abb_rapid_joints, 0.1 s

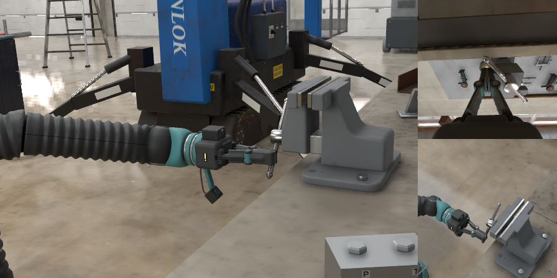R joints 0 -12 114 -103 47 108, 563 -163 891, 71 -71 1, 71 71 1, 0. Torso joints 58. Camera 209 -1043 1198, 26 93 -27, 96 -28 -5
MoveAbsJ [-0.4,-11.5,114.1,-102.9,47.1,108.4], vmax, fine, tool0;
g_MoveTo 0.0;
Set_torso [57.7];

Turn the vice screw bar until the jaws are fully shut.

MoveAbsJ [-4.6,-6.7,113.6,-103.8,51.9,111.8], vmax, fine, tool0;
g_MoveTo 0.3;
